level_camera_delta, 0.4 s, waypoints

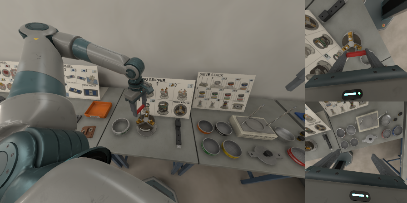R 517 208 234, 0 100 0, 87 0 -49, 128. L -74 461 375, 0 100 0, -55 0 -84, 74. Base. Camera 681, 0 72 69, 100 0 0

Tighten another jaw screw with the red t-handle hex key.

R500500500 L500502500500623500490 B500500500
